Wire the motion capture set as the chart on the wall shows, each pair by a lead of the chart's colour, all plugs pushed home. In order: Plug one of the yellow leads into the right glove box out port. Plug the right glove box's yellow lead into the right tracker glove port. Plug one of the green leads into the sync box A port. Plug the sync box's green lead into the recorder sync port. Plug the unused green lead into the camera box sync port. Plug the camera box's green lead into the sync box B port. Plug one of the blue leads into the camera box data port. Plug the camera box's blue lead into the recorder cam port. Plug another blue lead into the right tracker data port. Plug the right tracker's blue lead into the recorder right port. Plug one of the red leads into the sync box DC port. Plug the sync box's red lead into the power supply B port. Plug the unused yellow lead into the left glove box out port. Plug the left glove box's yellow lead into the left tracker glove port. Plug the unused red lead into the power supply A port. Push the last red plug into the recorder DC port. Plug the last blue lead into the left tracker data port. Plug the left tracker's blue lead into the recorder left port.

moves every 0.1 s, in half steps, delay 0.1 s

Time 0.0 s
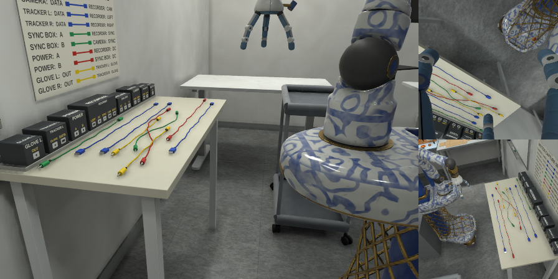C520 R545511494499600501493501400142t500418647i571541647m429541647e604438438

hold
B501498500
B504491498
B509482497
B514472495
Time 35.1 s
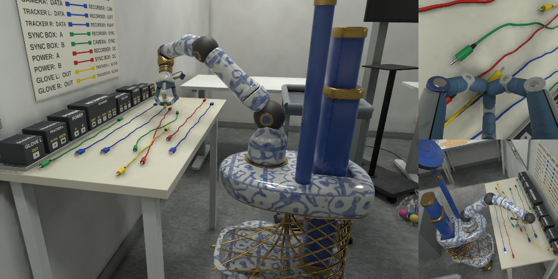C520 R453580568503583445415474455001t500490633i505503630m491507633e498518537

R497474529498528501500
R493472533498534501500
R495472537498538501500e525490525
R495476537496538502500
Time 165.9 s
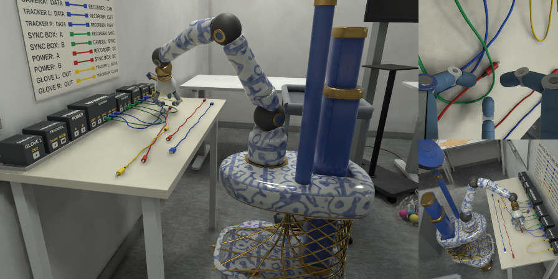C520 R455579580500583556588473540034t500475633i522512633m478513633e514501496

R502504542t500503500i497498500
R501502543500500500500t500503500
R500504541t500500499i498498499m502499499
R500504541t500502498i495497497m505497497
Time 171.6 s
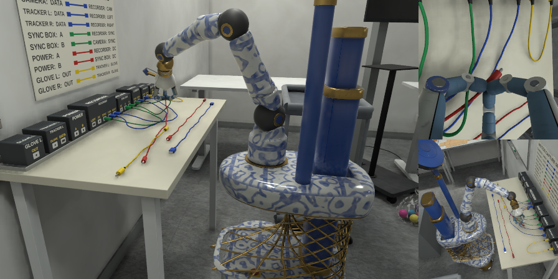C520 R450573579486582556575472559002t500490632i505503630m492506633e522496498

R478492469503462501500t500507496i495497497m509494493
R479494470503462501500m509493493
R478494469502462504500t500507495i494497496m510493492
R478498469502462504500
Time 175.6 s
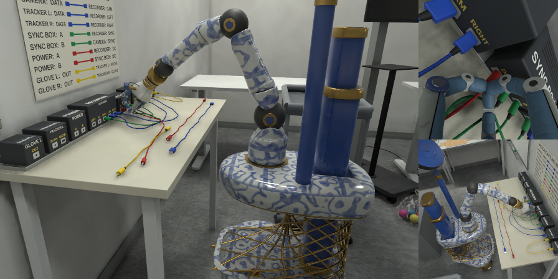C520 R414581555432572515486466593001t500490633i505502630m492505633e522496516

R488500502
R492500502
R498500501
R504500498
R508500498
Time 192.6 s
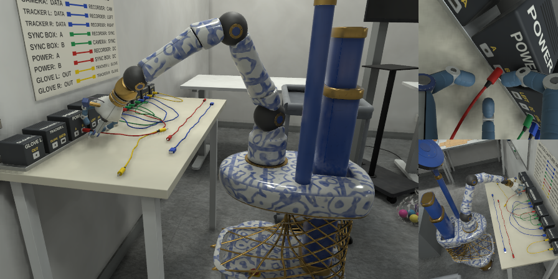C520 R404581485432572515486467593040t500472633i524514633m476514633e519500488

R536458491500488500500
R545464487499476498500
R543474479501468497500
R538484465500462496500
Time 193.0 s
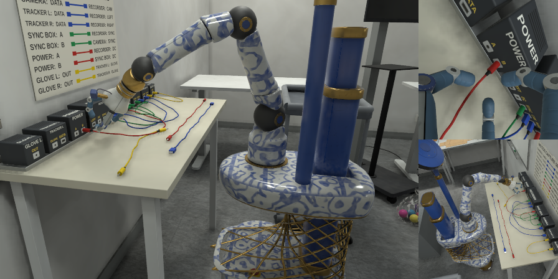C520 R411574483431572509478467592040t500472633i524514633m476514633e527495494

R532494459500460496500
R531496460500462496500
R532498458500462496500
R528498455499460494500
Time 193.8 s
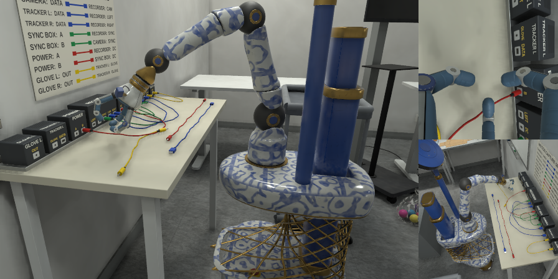C520 R424571466439576475432468566040t500472633i524514633m476514633e534491505

R525502454500462496500
R526502456502462495500
R526502456502462495500
R524502457503460496500
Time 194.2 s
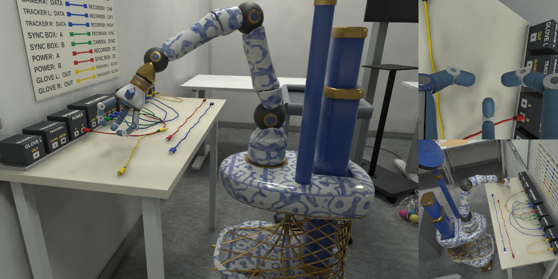C520 R431572455452578459414470542040t500472633i524514633m476514633e532492507

R524504457503460496500
R524506457503462496500
R525506459503462496500
R527506458503462496500
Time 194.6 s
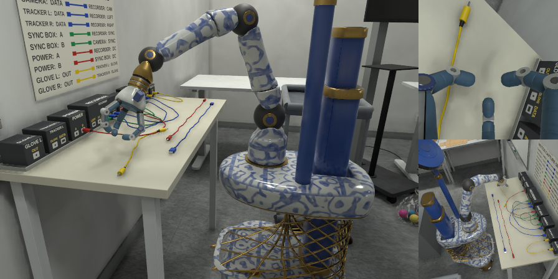C520 R436572447465580451406471519040t500472633i524514633m476514633e528493508

R526508456503462496500
R526512456504462498500
R526516461504464498500
R525522463504466498500
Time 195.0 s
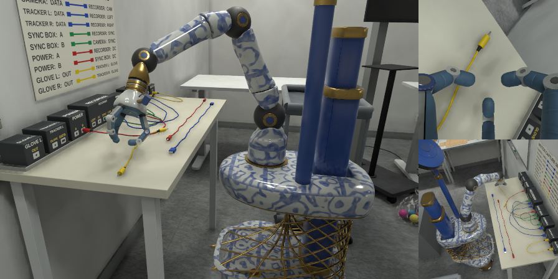C520 R442574438481581445404472492040t500472633i524514633m476514633e522495508

R522520470502472499500
R515514478502478499500
R508506489
R503502496
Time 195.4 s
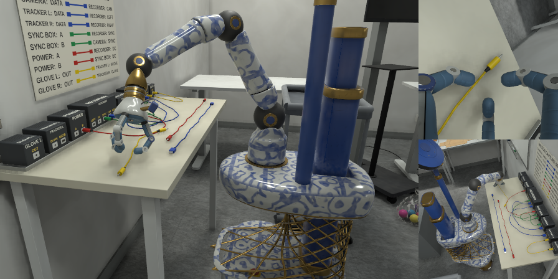C520 R447578431493583444408473471040t500472633i524514633m476514633e516498507

R503500501500500500500
hold
R499502498t500503500i497499500m502499500
R498510488500496500500t500506500i495497500m504497500
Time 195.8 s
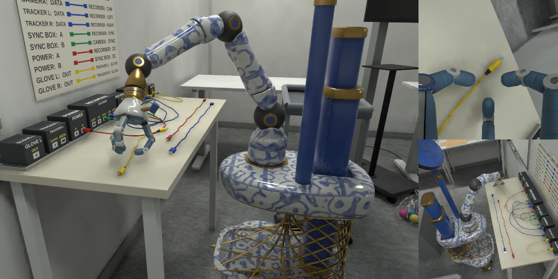C520 R447578431494583444408473471040t500472633i524514633m476514633e517498507

R496520477500494500500
R495530471500492500500t500504500i496497500m504497500
R494532472500492500500t500503500i495497500m504498500
R496528480t500503500m504498500
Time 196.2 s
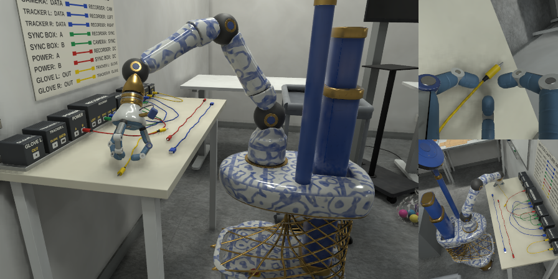C520 R447582427496583444409473467029t500477633i519511633m480511633e512501506

R499520489501498502500t500503500i495497500m504498500
R502512495t500504500i495497500m504498500
Rt500504500i495497500m504498500
R500504500t500504500i495497500m504498500
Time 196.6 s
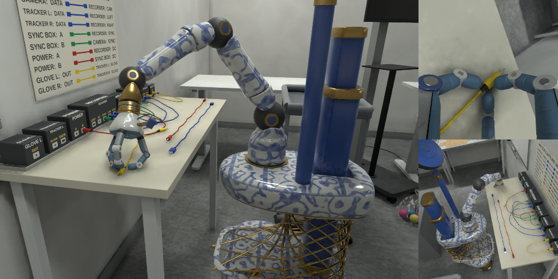C520 R446587424497583444410473465018t500482633i514508633m485509633e509503504

Rt500504500i495497500m504497500
R498506501t500505500i499500500m504497500
Rt500505500m504497500
Rt500505500m505498500
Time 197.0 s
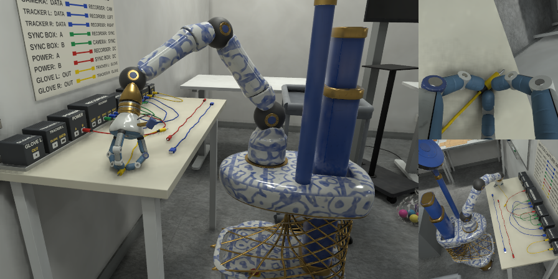C520 R446587423497583444410473465011t500486633i512507633m489506633e509503504

R503506501t500500499i499499499m501500499
Rt500502497i495496497m504498497
R502504499t500503497i493495496m504497496
R502496499
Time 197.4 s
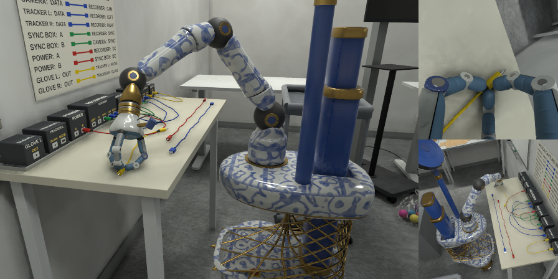C520 R446587424496583444410473465010t500488633i513508633m490506633e509503504

R502488499i495497498
R502480499i498499500
R500474500t500504498i499500501m506496496
R498468501t500504497i498500500m506495495
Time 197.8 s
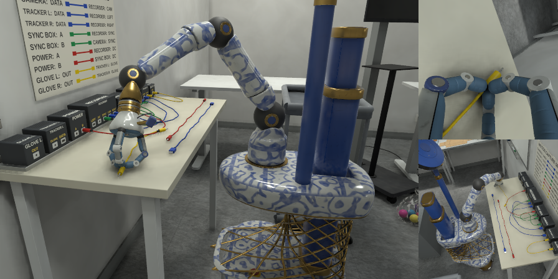C520 R446585423497583444410473465005t500489632i508505630m491506632e510503504

R500464500t500505497i497499499
R500476500i496497497m506496495
R500490500
hold
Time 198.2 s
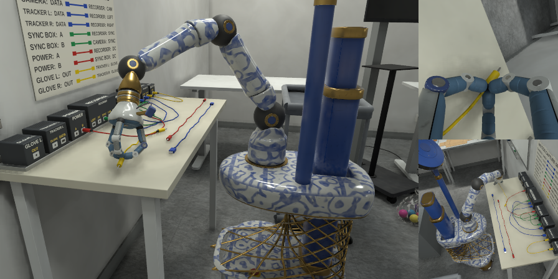C520 R446579423497583444410473465003t500490632i507504630m492506632e512501504

hold
R494492501499508498500
R487486501497518499500
R478478501496528502500
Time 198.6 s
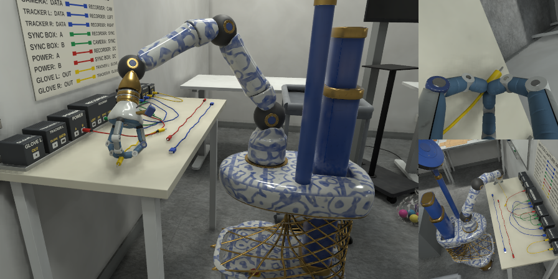C520 R446578424496583444410473467002t500490632i506503629m492506632e512501504

R473476501496536502500
R471476502496540502500
R471480502496540502500i497499499m507495495
R471484502497540504500t500505497m507494495
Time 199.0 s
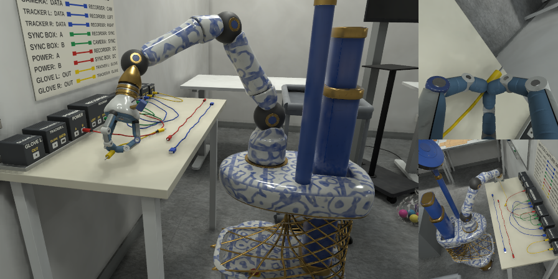C520 R439573424480581445404472493002t500490632i506503629m492506632e517498502

R472488499497542504500t500506496i496498498m508494494
R473492501497542504500
R473494501497540504500i496498497m509494493
R473494501497540504500t500507496i495497497m509493493
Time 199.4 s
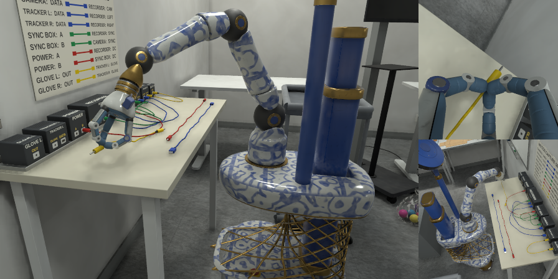C520 R434572424466580451406471518001t500490632i506503629m492506632e520497499

R470494500497540504500
R470496500497542504500
R471500502497542504500
R473500501498542505500
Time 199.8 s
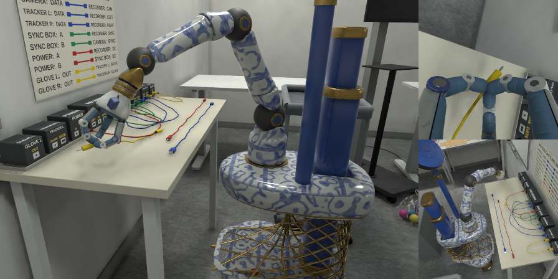C520 R427571425452579461415471544001t500491633i505503630m492506633e523497493

R473500501500540504500
R472502499500540504500
R471504502500540504500
R470506503498542505500
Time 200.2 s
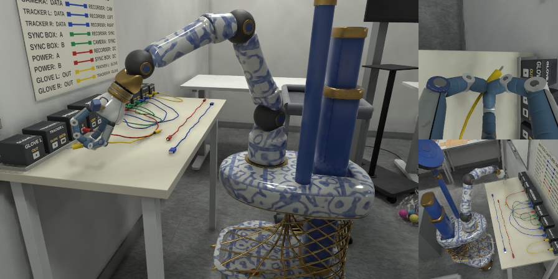C520 R421571425441577475432470567001t500491633i506503630m492506633e524499484

R469508501500542504500
R468512499500540504500
R466518500500540504500
R465524503500540504500
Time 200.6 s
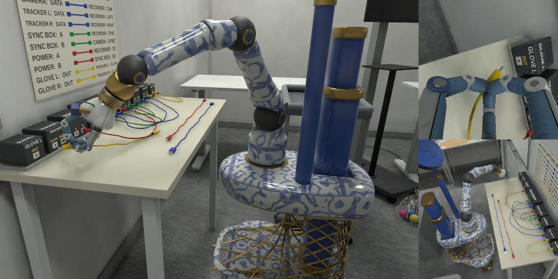C520 R415573426435576493455469584001t500491633i505503630m492506633e523504472

R467528502503538505500
R471524502503532505500
R479518500502522504500
R489510501501512502500t500506496i496498498m508494494
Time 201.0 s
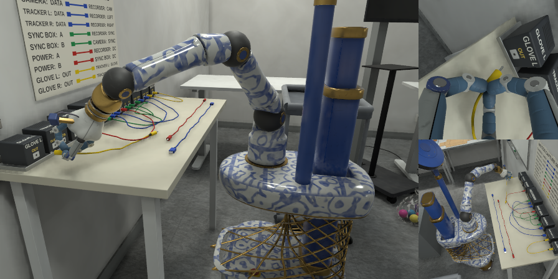C520 R408578426434574511479467592001t500491633i506503630m492506633e518514461

Rt500505497i497499499m507494495
hold
Ri497498498
R498500501
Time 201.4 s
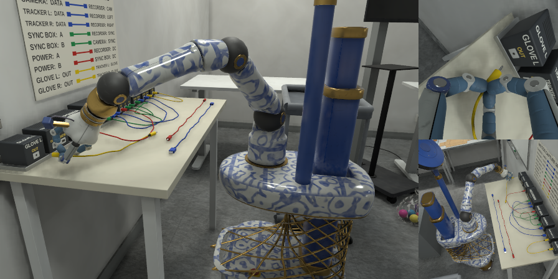C520 R407579427434574515484467593001t500491633i506503630m492506633e517517459

R487502505498502501500
R474504510498504501500
R467506511500504500500
R466506509499504498500
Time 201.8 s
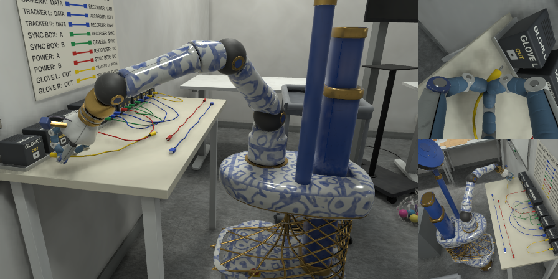C520 R404580428434573515485467593001t500491633i506503630m492506633e515518459

R471506509
R475506509
R483504507
R485504506
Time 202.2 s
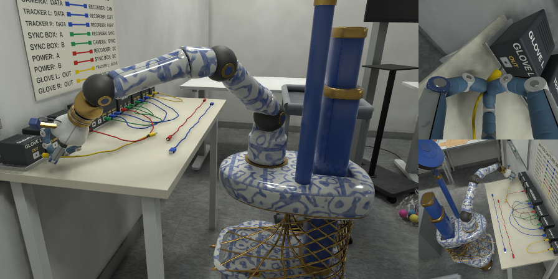C520 R397581430435574516487468594001t500491633i506503630m492506633e508523459

R489502506
R491502505
R493502504
R492502502
